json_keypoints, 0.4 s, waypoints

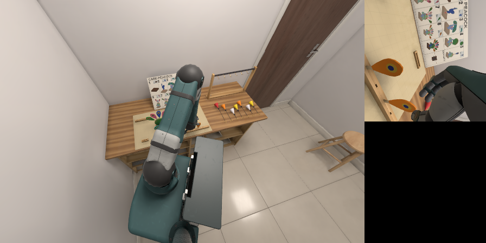R -41 -486 912, -53 -30 -79, 48 -87 1, 28, tips 15 25 124, 21 68 125, 4 68 125. Base. Head -78 54. Camera -44 102 1718, 12 -57 -81, -98 -21 0
{"arm": {"points": [22.4, -449.7, 1007.5, -53.2, -464.6, 912.3, -29.7, -507.0, 912.6], "thumb": [15.4, 24.8, 123.7], "index": [21.2, 68.1, 125.0], "middle": [4.1, 68.3, 125.0]}, "base": [0.0, 0.0, 0.000], "head": [-1.358, 0.950]}

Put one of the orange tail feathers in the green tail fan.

{"arm": {"points": [15.4, -451.1, 979.3, -58.3, -469.3, 884.2, -39.4, -504.8, 884.9], "thumb": [15.4, 28.8, 123.7], "index": [21.2, 62.3, 125.1], "middle": [4.1, 61.5, 125.1]}}
